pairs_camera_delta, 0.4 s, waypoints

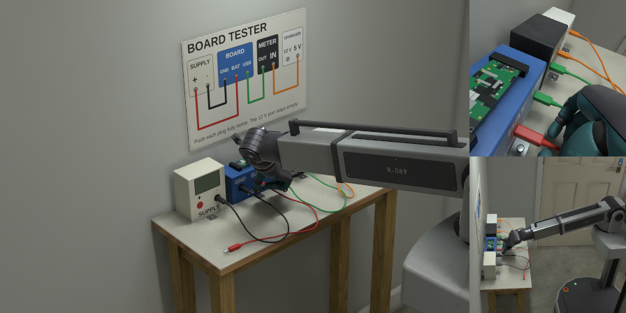R 84 90 2020, -24 74 62, 80 -21 56, 2, tips 17 32 104, 18 63 105, 7 36 86, -8 31 78, -19 33 70. Base. Camera 1041, -4 -89 -46

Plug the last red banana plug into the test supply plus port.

position x=+1 y=-12 z=-25 rotation rx=-0.1 ry=-4.0 rz=-2.1 grip=+4 thumb thumb_x=+0 thumb_y=-3 thumb_z=+0 index index_x=-1 index_y=+3 index_z=+0 middle middle_x=+0 middle_y=+0 middle_z=-1 ring ring_x=+0 ring_y=-1 ring_z=-2 little little_x=+1 little_y=+0 little_z=+0 | base forward=+0 left=+0 turn_left=+0.0
